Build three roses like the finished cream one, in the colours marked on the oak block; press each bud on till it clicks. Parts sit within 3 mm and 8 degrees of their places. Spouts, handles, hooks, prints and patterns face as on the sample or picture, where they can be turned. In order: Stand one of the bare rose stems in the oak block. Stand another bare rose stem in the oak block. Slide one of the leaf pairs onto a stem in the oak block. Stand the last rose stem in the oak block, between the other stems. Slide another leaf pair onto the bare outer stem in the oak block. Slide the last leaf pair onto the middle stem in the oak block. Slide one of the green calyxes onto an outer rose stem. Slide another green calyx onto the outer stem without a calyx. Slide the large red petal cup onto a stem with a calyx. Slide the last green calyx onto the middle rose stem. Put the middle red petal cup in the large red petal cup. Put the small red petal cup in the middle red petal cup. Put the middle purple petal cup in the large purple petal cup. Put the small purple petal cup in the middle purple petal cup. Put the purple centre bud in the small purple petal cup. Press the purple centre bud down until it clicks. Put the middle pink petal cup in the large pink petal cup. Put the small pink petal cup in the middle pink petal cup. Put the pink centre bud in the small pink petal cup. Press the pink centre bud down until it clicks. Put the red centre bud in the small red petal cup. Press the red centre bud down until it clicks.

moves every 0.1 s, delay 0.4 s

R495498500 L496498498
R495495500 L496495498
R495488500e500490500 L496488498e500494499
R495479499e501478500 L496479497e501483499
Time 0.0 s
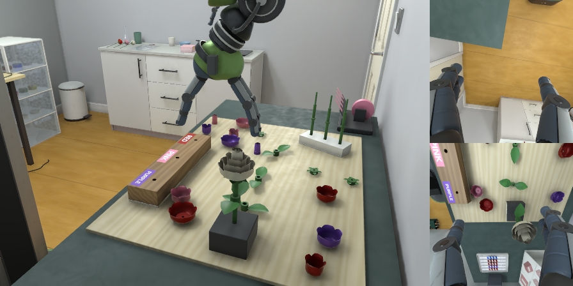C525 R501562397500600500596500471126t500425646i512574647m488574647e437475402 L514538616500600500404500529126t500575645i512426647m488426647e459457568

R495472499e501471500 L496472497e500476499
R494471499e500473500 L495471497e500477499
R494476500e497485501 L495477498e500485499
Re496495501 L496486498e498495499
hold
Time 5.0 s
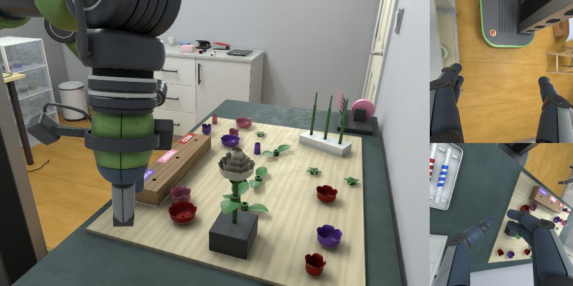C525 R471562331483590541487457589020t500481645i512518647m488518647e407497373 L416637532474596491409478536126t500575645i512426647m488426647e386530521

R486497482483488489500 L465456476501496482500
R489494489484491489500 L469452481499496484500
R492492494487494490500 L474455486498496487500
R496493498490497492500 L481464491497497490500
R498494499494498494500 L488474494498498493500
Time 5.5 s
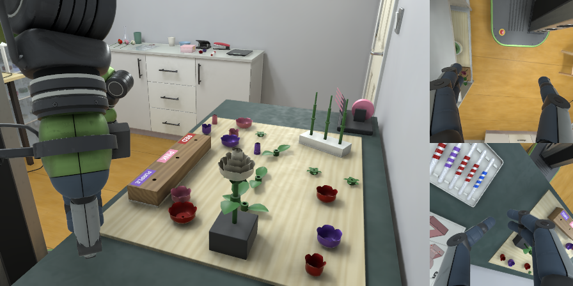C525 R463564319488598517461480590020t500481645i512518647m488518647e396508377 L403629520498600498406499533126t500575645i512426647m488426647e352527521

L494485497
hold
hold
hold
hold
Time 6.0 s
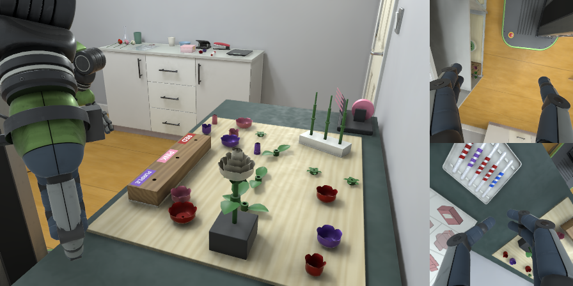C525 R461561316499600501454499589020t500481645i512518647m488518647e386517383 L394613515514599496405514529126t500575645i512426647m488426647e331516533

hold
hold
R499499502 L498500501
R499499502
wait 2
L499500501
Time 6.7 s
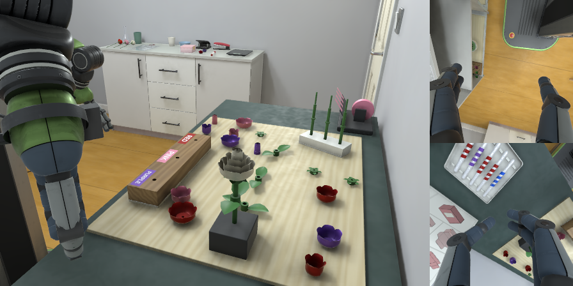C525 R461561316500600501453499588020t500481645i512518647m488518647e386517384 L394612515515599496405515528126t500575645i512426647m488426647e329515535

B501500504
B503500512
R499499501 B506501522
B509502532
B512502541
R501499502 B515503550
B517503557
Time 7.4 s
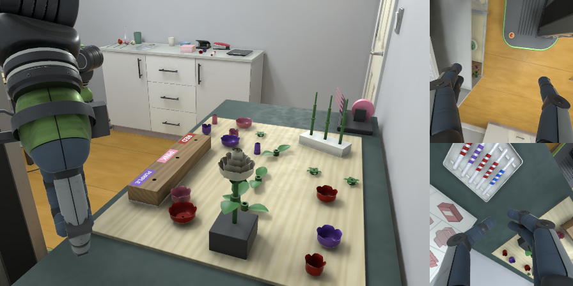C525 R464561318500600501452499588020t500481645i512518647m488518647e387517384 L393612515515599496405515527126t500575645i512426647m488426647e329515534

B518504564
B520504570
B521504575
B522504578
B523505580
